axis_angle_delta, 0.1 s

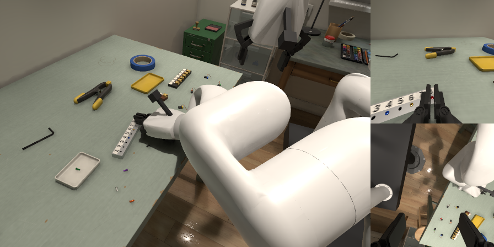R 352 -171 1108, 4 8 -100, 96 29 6, 89. L 655 -116 858, 94 -18 -29, -19 -98 -1, 6. Camera 368 387 1362, 20 -72 -67, -94 -34 7

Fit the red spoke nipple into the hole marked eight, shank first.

left position: 0.0 0.0 0.0; gripper: 1.3
